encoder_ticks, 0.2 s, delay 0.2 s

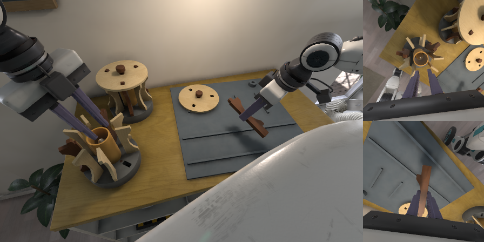R joints 79 108 -88 129 88 -63 -171, 337 -426 117, 30 11 -95, -21 98 5, 21. L joints 96 19 -83 90 102 -90 -79, 445 2 219, -6 -19 -98, 49 -86 14, 28. Torso joints 377. Base. Head -32 50. Camera 135 -41 532, 54 -34 -77, -53 -85 0
2946,3277,1051,3510,3045,1334,106,21,3139,2268,1103,3072,3211,1028,1147,28,377,0,0,2048,1682,2618

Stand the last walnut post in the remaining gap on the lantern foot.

2945,3182,1077,3577,2977,1420,130,0,3125,2272,1122,3026,3233,1052,1293,28,377,0,0,2048,1682,2618
